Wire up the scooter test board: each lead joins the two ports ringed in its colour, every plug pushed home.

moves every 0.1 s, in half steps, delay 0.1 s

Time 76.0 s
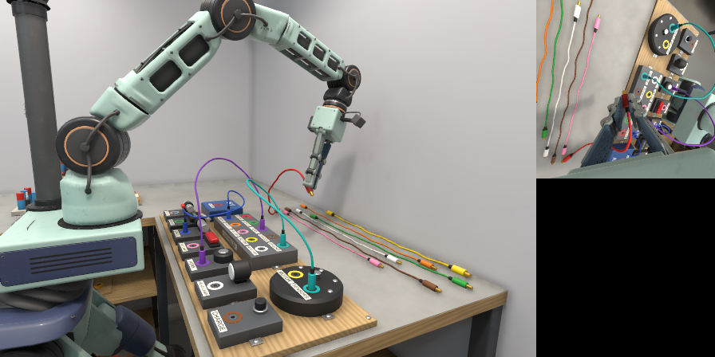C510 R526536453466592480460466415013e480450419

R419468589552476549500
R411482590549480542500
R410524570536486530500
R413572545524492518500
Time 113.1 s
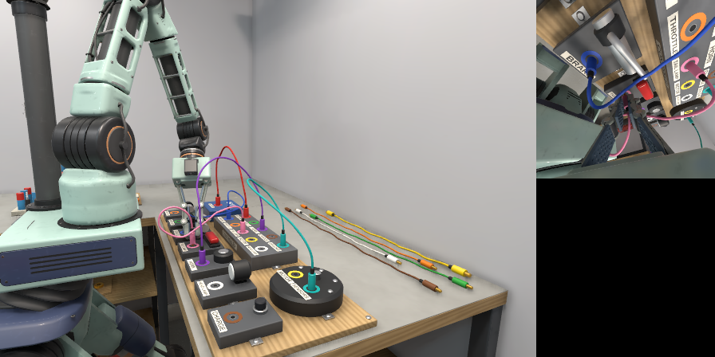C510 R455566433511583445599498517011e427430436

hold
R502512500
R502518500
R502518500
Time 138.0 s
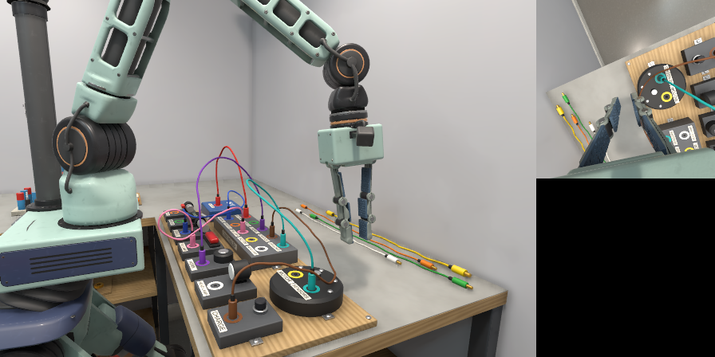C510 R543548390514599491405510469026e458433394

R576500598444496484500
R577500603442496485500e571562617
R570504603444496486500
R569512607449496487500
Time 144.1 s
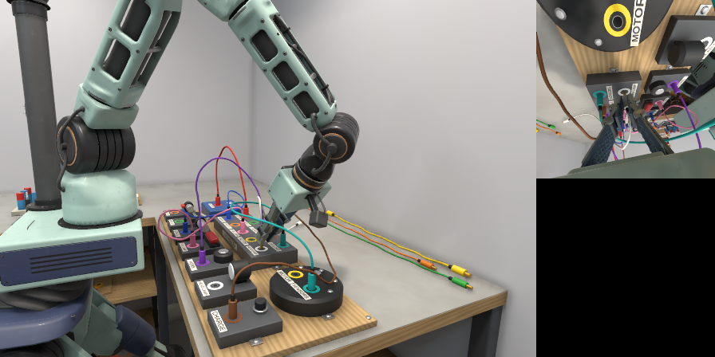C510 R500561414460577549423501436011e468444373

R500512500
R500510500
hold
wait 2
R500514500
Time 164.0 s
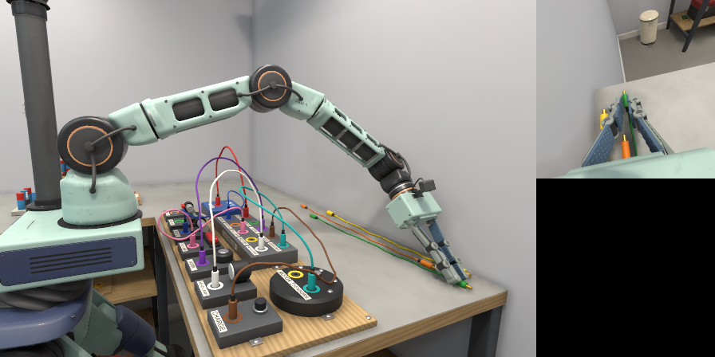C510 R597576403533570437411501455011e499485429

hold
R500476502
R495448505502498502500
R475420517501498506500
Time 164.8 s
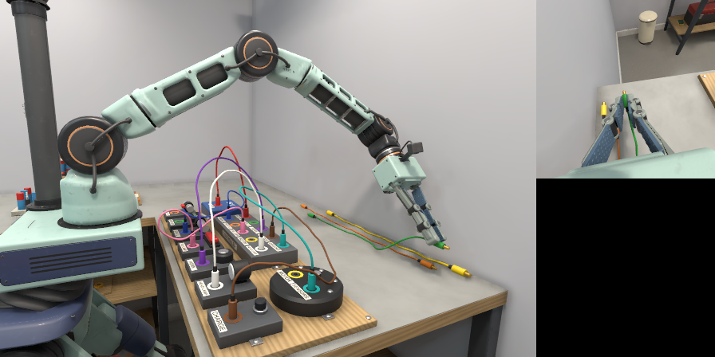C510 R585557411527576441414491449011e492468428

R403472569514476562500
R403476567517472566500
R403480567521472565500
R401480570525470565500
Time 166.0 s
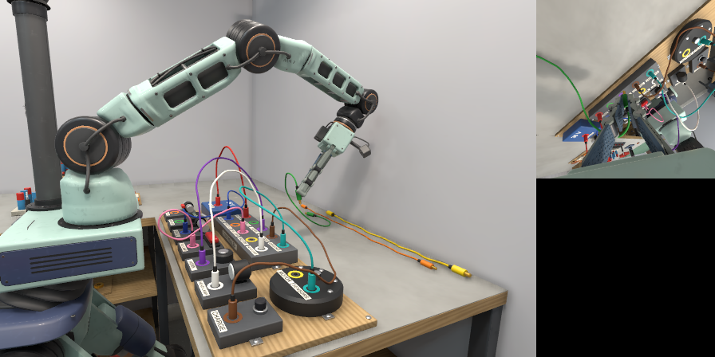C510 R521543455443580481506481402011e491464420

R392502563528488527500
R404534541517494515500
R424566519508498509500
R452572503
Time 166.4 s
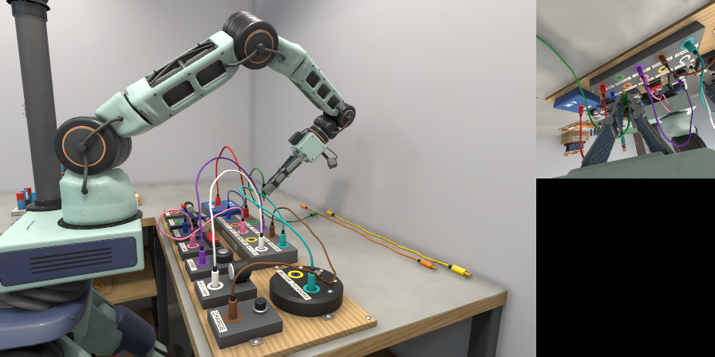C510 R500547466432572488516498401011e491462417

R473560499
R489538498
R498518500
R500506500
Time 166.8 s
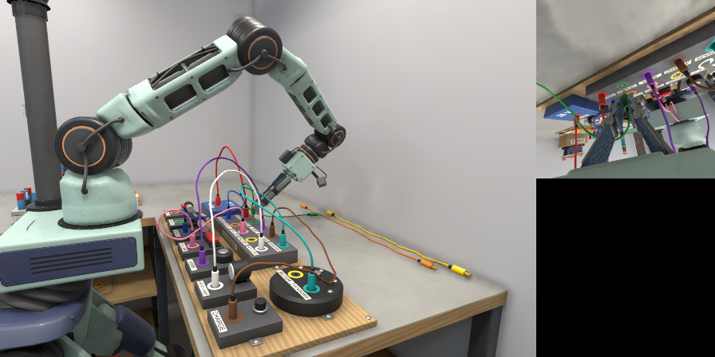C510 R495558466431571489515499401011e492465416

hold
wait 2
R502508500
R502516500
R500518500
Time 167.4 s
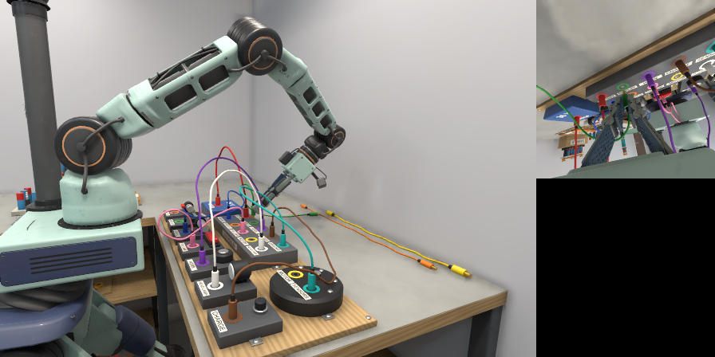C510 R495559466431572489515499401011e493465417

R500514500
R500512500
R500514500
hold
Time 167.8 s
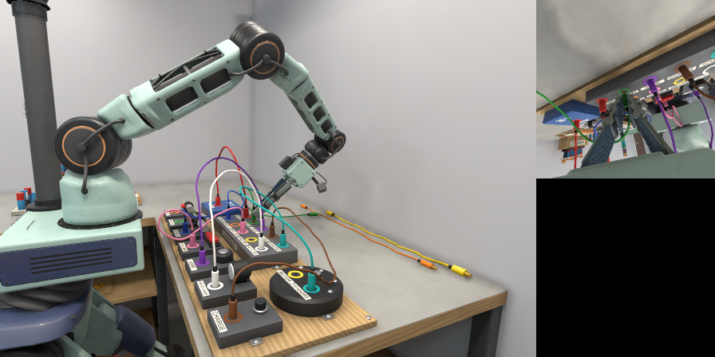C510 R495562466431571489515500401011e494467417

hold
hold
R500516498
R500524498
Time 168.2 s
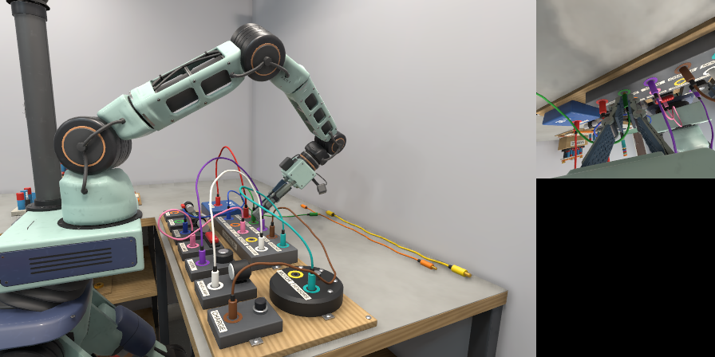C510 R495562466431571489515500401011e494468417

R500528498
R500530498499500496500
R498530498
hold
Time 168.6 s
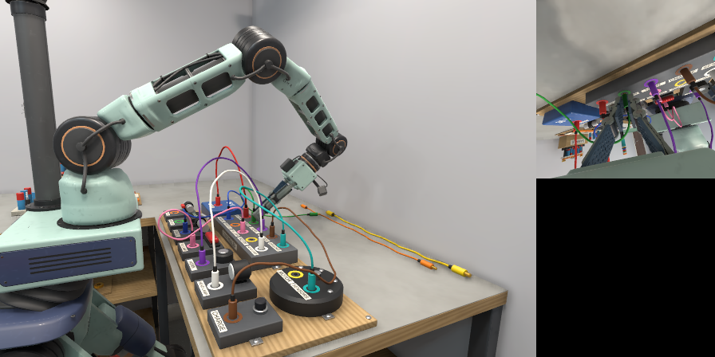C510 R495563466430570489516500401011e495469417

hold
hold
R500510500
R500500500
R500498498
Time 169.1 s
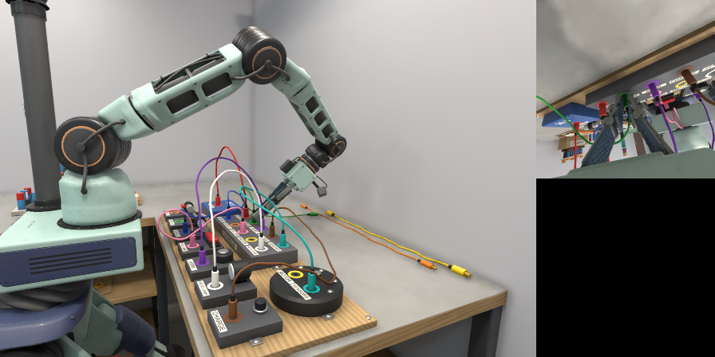C510 R495564466430571489516500401011e495469417

hold
R500498500
hold
R500498500500500500515
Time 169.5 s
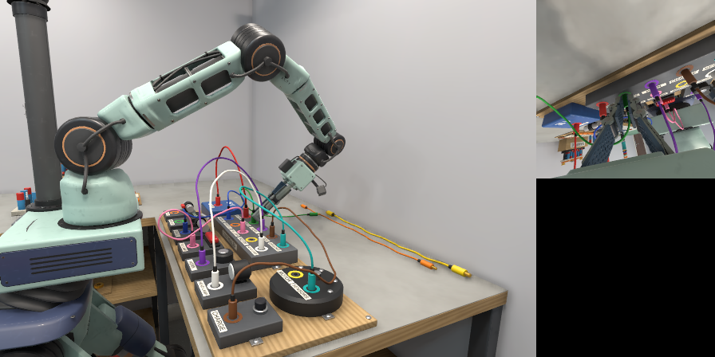C510 R495564466431572489515500401011e494468417

hold
hold
hold
R502498500
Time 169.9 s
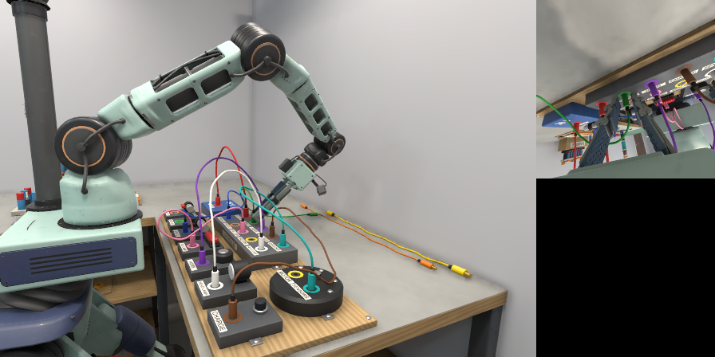C510 R495563466431572489515500401026e494467417

R519482503
R538462507
R556436516500500498500
R568414524501500494500
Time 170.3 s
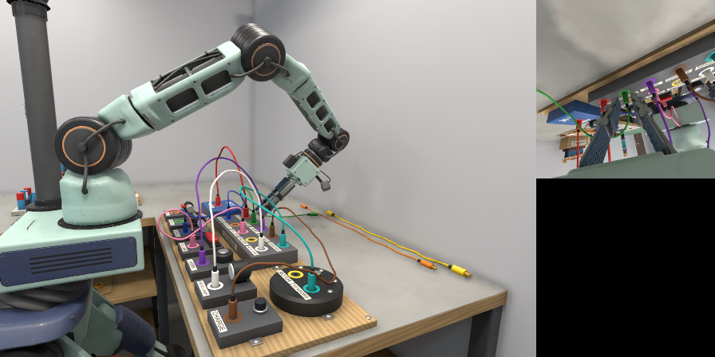C510 R499559466431572489515500401026e494468417

R562400535504498481500
R552396547508498466500
R542396559512498447500
R541400574516498432500
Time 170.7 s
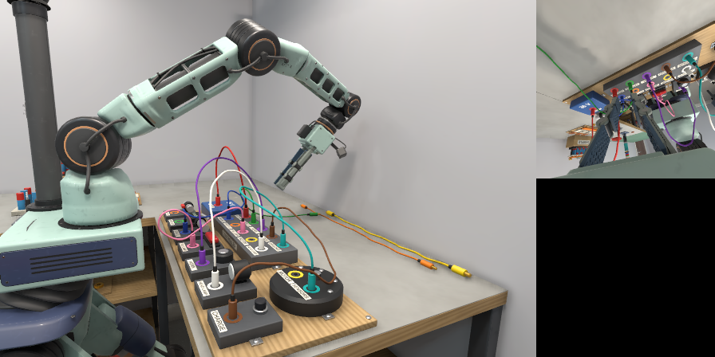C510 R512539474442581491516501401026e490463421

R539424586514498426500
R546454601516498422500
R548494605515498420500
R545530597516498422500
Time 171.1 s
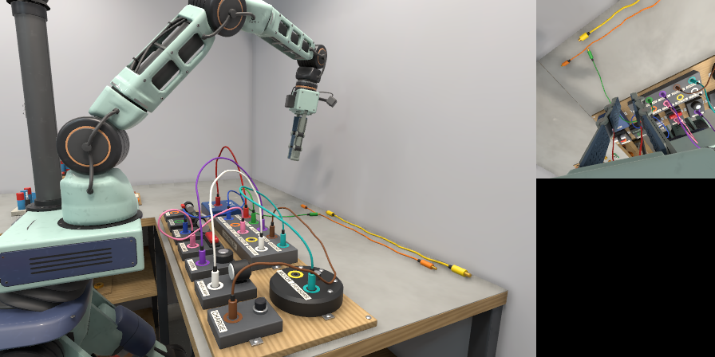C510 R521522492492600501518503402026e472444423

R538562584516498424500
R529580566515498428500
R522588549512498437500
R515590538510498447500
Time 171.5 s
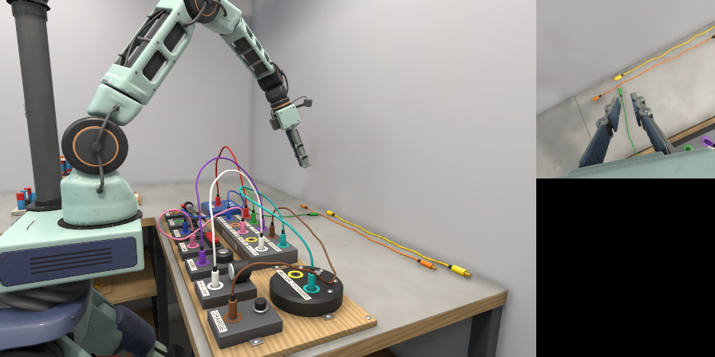C510 R529533510546588511520502402026e458438431

R516592530508498458500
R519602525506498468500
R524608520504498477500
R522596510502500487500
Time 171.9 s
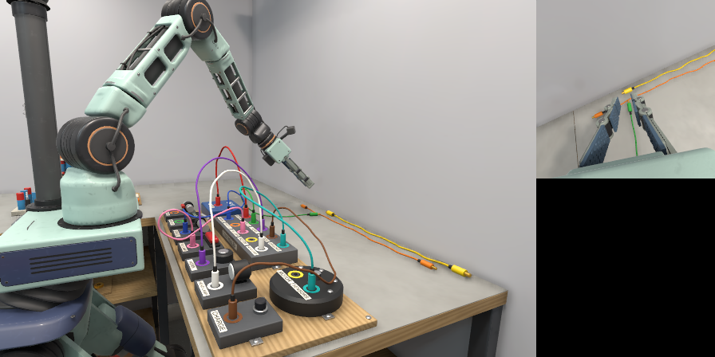C510 R533552518571568517522501403026e453445450

R515572503
R508540499
R502522498
hold
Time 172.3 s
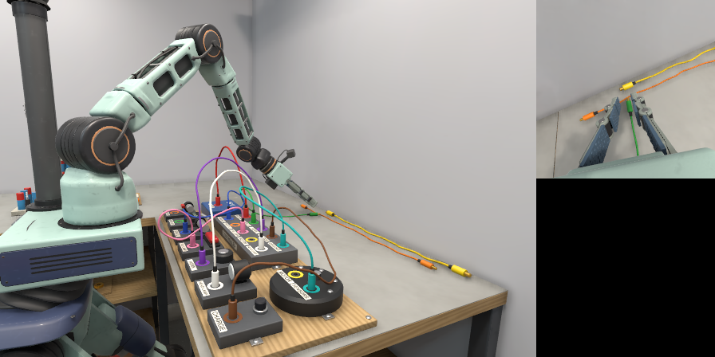C510 R536568520575564518522501402026e456455459

hold
hold
R502514498500502500494
R501526496500506500500
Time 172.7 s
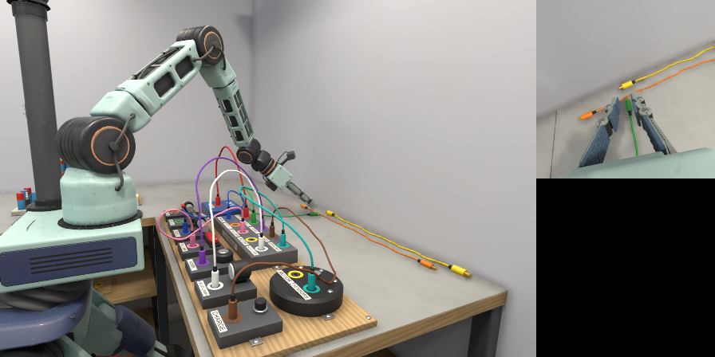C510 R536569520575564518522501403026e457456460

R500532498
R500528500
R500522500
R500516500
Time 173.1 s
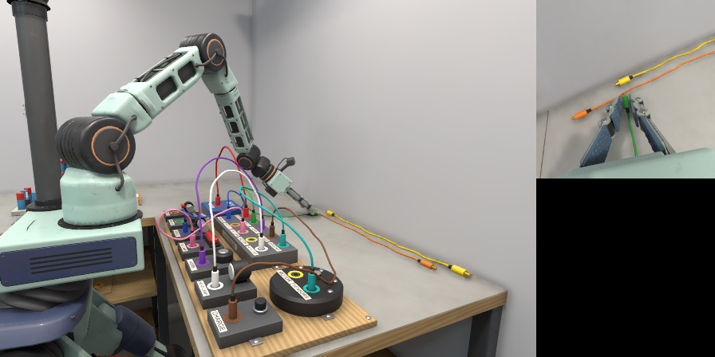C510 R537574519575564516520501402020e458460463

hold
R500506500
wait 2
R500506500500500500490
R500506500500500500490
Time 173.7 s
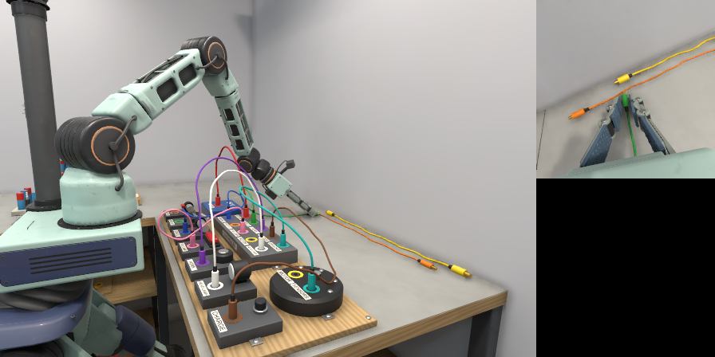C510 R537576519575564516520501402020e458461463

R498506500500500502481
hold
hold
hold
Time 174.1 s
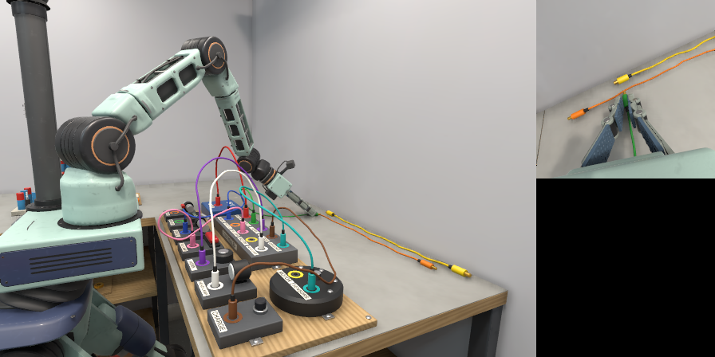C510 R537576519576563516519501402011e458461463

hold
hold
R496478503
R494448501
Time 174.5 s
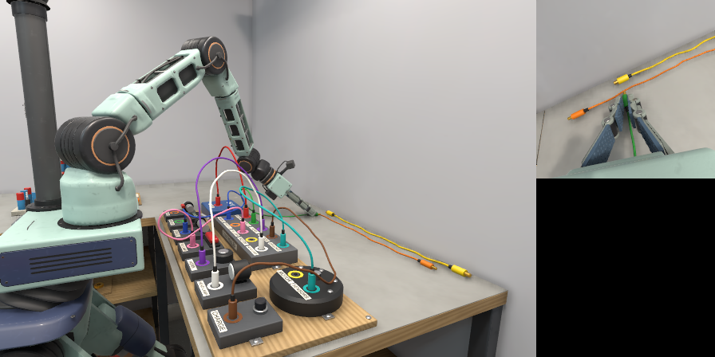C510 R537576519576563516519501402011e458461464

R489412498496500501500e480444459
R479390496491498504500
R466382494483494507500
R456382494474492511500
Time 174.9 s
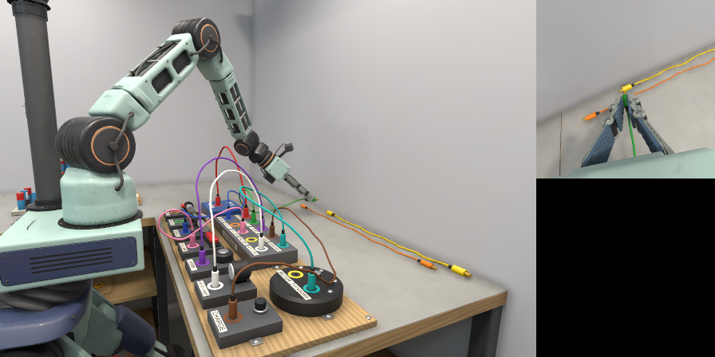C510 R534559519574565515520499402011e454450455

R448386494463488517500
R437392492455482523500
R425400490450478528500
R414410488449476532500
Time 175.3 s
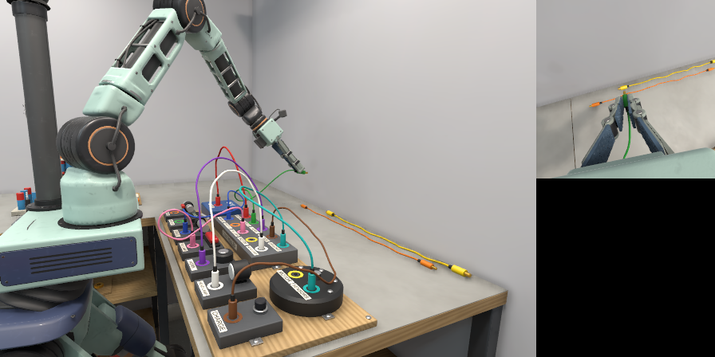C510 R523535517566575504531478408011e449439443

R402424486448474536500
R393436482450474538500
R388454481452474538500
R380466480455472539500
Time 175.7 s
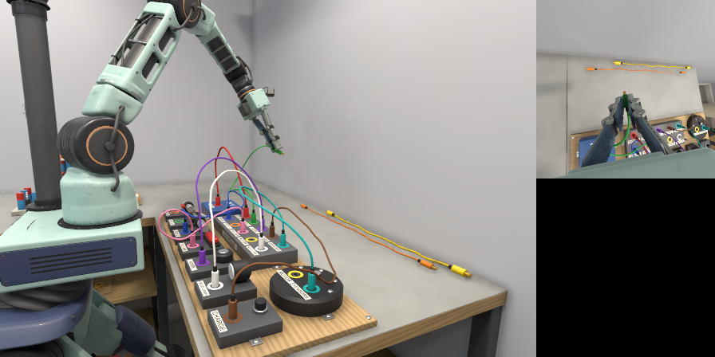C510 R503518514547587485555458428011e447437442

R382480478457472541500
R375484477458472545500
R377492477460472546500
R373498475462472548500
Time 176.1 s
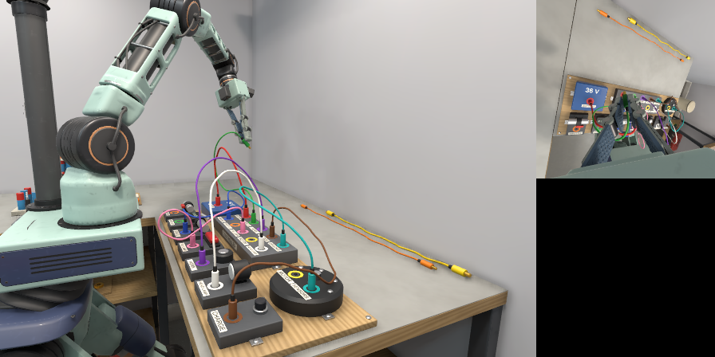C510 R477512509526590465580460456011e446440447

R375502475466474547500
R375508473471476548500
R388524466476480543500
R407546459480486534500
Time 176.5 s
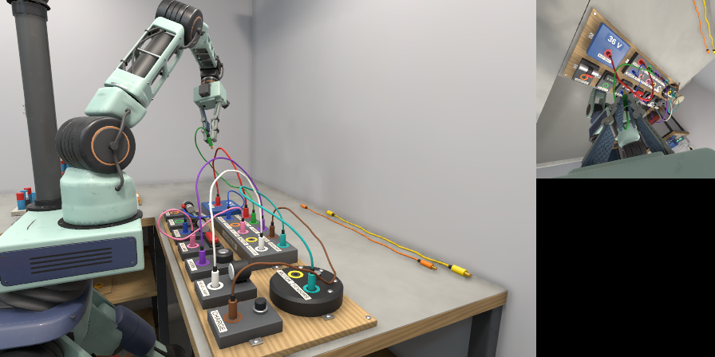C510 R450512503505584447597483482011e446444453

R442576450486490525500
R473604446491494516500
R491616443496498509500
R493614444
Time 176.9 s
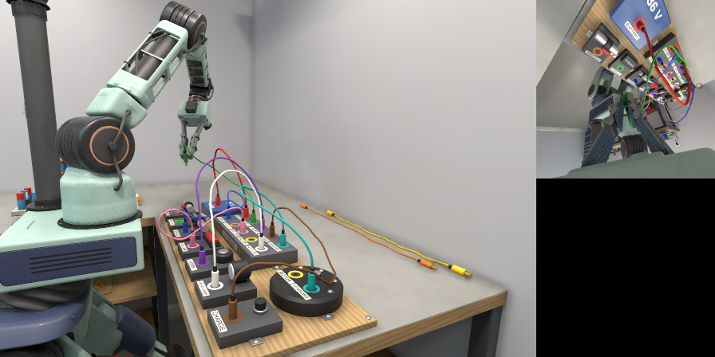C510 R437528493496578438600499492011e449446454

R494610446
R495604452
R498584466
R498560480502500502500
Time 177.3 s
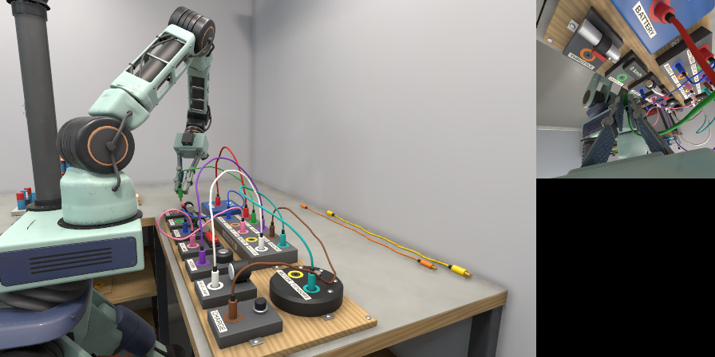C510 R436552482495577437600501492011e454449455

R500536490
R501518496
hold
hold
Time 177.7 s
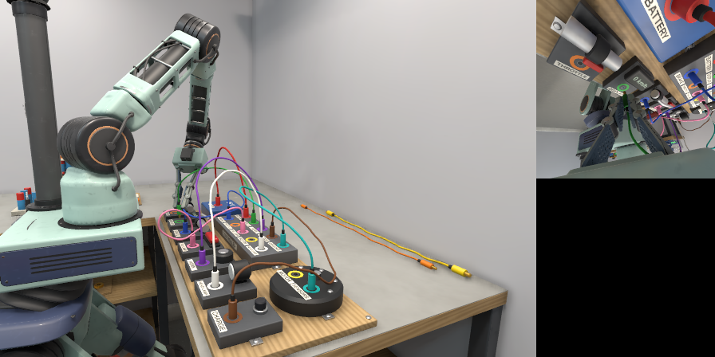C510 R435561479494578438600501492011e456452456

hold
hold
R498508500
R496514503
R498516502
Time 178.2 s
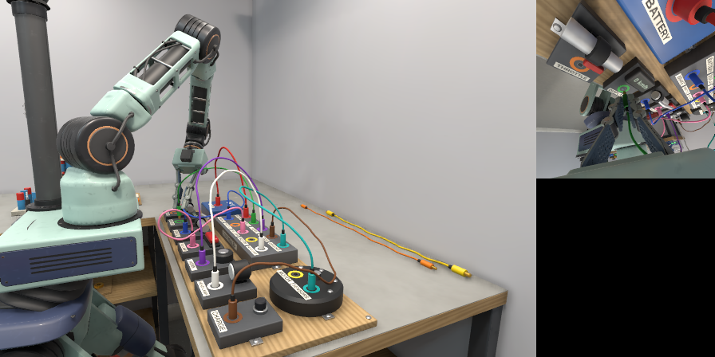C510 R435562479494578438600501492011e456452457

R500514500
R500512500
R500512500
hold
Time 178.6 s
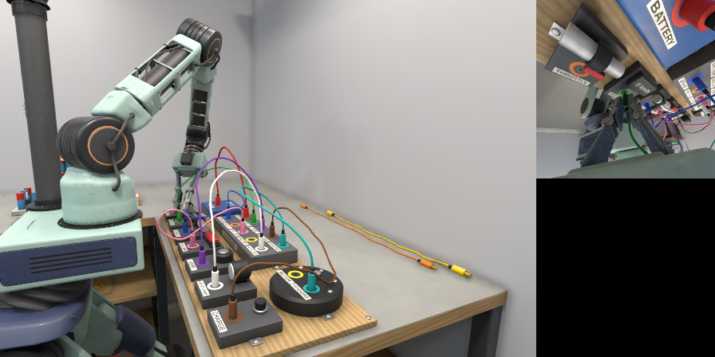C510 R435565479494578437600501492011e456454458

hold
hold
R500516498
R500524498
R500526498
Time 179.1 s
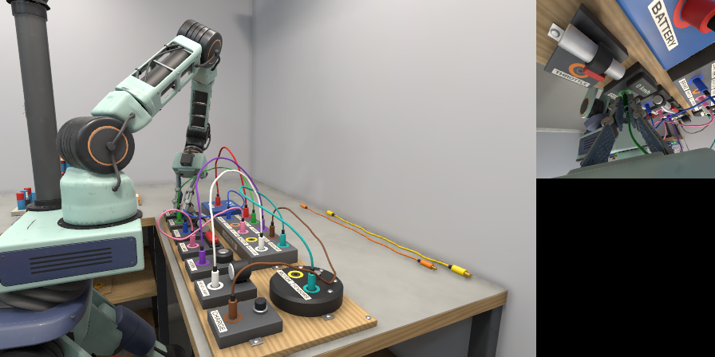C510 R435565479494578437600501492011e457455459

R500528498
R500528498
hold
hold
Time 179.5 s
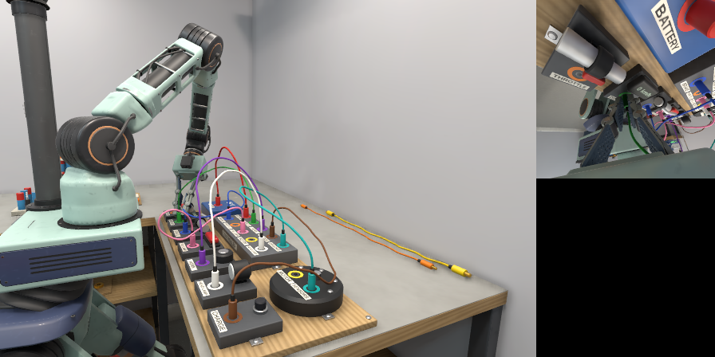C510 R435567479494577436600501492011e457456460

R500510498
R500500498
R500498498
hold
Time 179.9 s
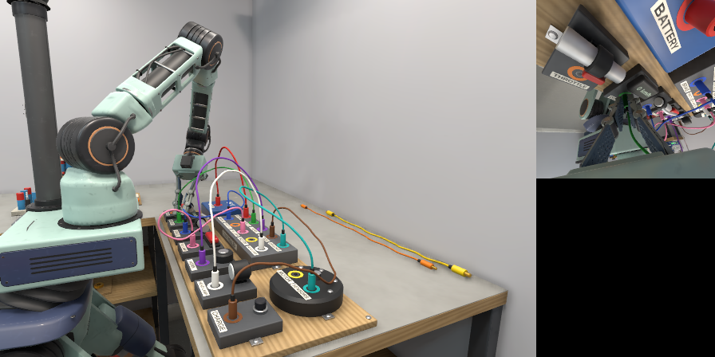C510 R435567479494578437600501492011e457455459

R498498500
hold
R498498500498500500515
hold
hold
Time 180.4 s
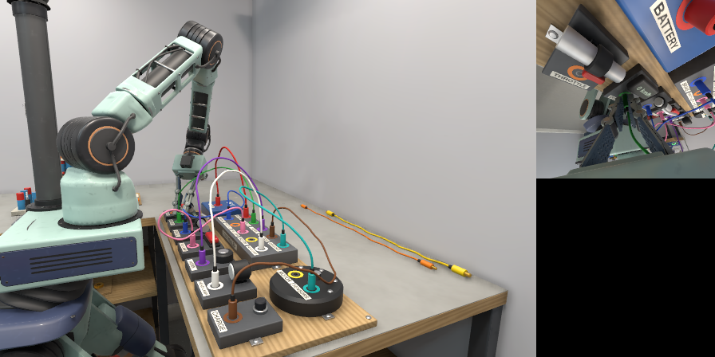C510 R435566479494578437600501492014e457455459

hold
R505498503
R505482517
R505458536
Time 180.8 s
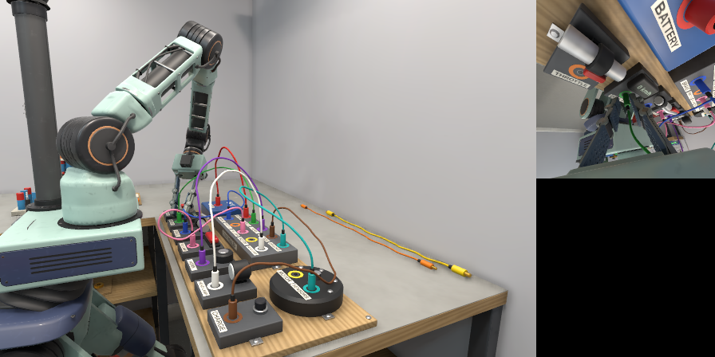C510 R435566480494577437600501492025e457455459

R507432558
R509414570
R515400577
R521398569500500498500
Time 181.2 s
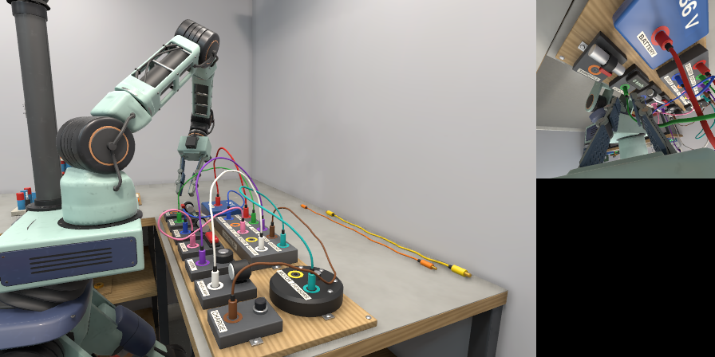C510 R437550492494578437600501492026e455454460

R538394560499504494500
R551400541499508492500
R559416519498510490500
R561438499497510486500
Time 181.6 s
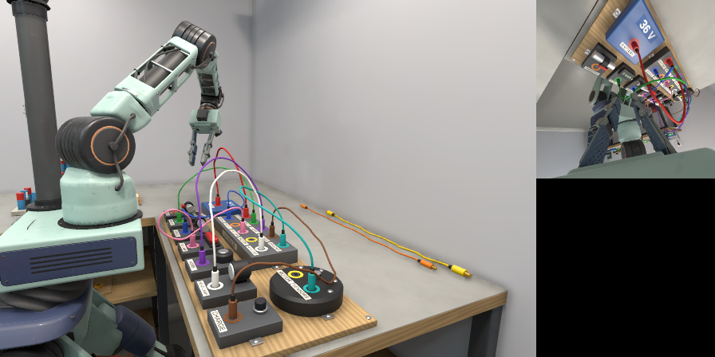C510 R445528504494578438599498488026e452455462

R561452486495512485500e482482491
R575450476496518478500e459468489
R593448462496524470500e456464484
R606452449495532462500e474472481
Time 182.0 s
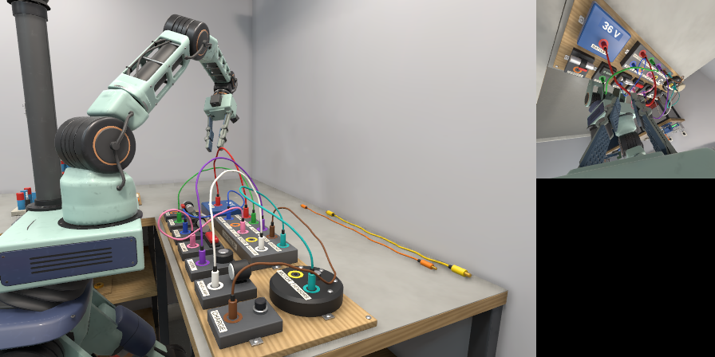C510 R460517500497577437596484477026e449450459

R611460444496538456500e494480479
R615468441495540450500
R613474440496540448500
R614480437498542447500
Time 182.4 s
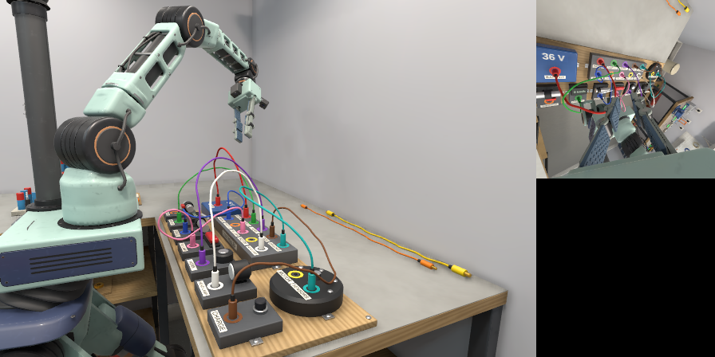C510 R484508488504575434575455452026e446446455

R612484438498540447500
R614490437500540447500
R612496438502540447500
R614504435502540445500
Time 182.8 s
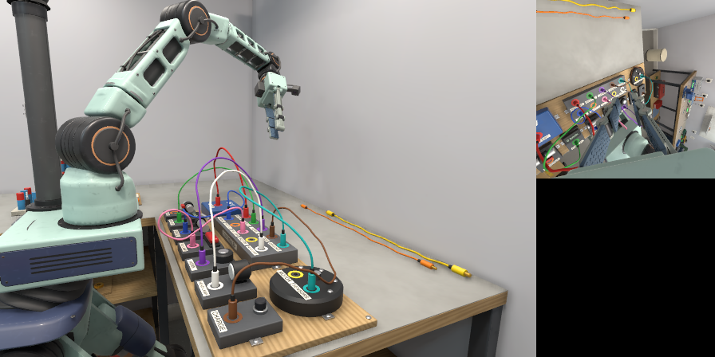C510 R509505475511573432535433434026e451445451

R612510438502538445500
R611518440504538444500
R608524439506536446500
R606534439508536446500
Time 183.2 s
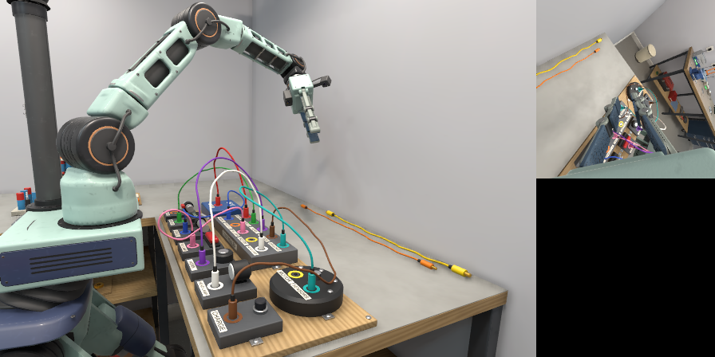C510 R533507461518569430486431429026e457447450

R605542441510536443500
R601552444510536443500e533532512
R594562447510534445500
R588572449510532445500
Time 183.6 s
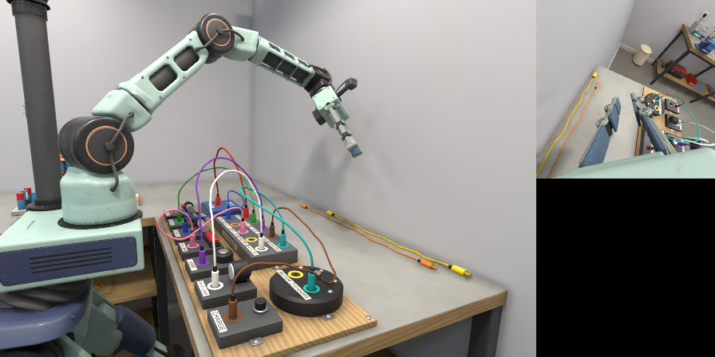C510 R555517448525564428441451436026e465453451

R586578449512530447500
R582584452511526453500
R578592452510522457500
R571600456510518466500
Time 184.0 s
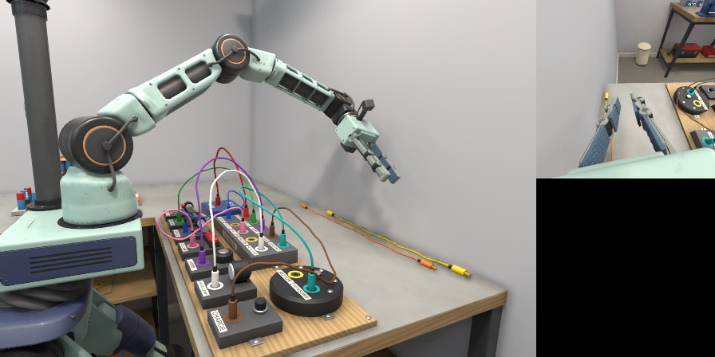C510 R573533437531560426415482450026e474464453

R565604457509512474500
R557610459507508482500
R545610461504504489500
R529598472
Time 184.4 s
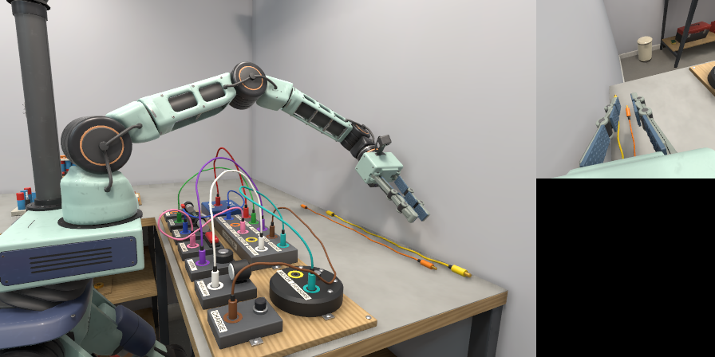C510 R587555428534558426409500458026e485480453

R515576485
R505550495
R502526498
R500510500
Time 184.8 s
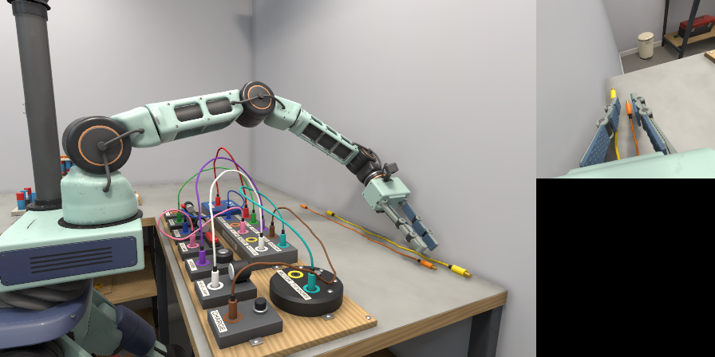C510 R590568424535558426409501458026e490491452

hold
hold
hold
R498512502500500500494
R498524502500502498500
